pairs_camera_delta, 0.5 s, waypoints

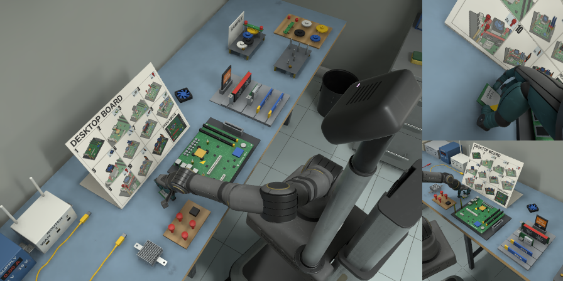R -157 182 1318, 1 62 78, -67 -58 47, 22, tips 13 15 91, 15 62 92, 5 38 53. Base. Camera 1157, 0 -61 -79

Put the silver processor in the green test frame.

position x=-3 y=+5 z=-2 rotation rx=+1.4 ry=+16.1 rz=+21.5 grip=-15 thumb thumb_x=+1 thumb_y=+14 thumb_z=-5 index index_x=+1 index_y=-14 index_z=-6 middle middle_x=+0 middle_y=+0 middle_z=+0 | base forward=+0 left=+0 turn_left=+0.0
